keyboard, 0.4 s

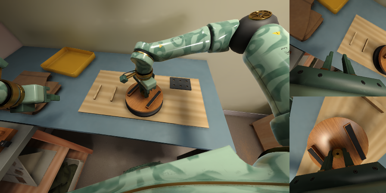R -2 423 315, 0 100 0, -58 0 82, 30. L -349 325 215, -7 87 48, 99 0 15, 29. Camera 500, 0 82 57, 100 0 0

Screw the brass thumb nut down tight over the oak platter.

R> e5 x3
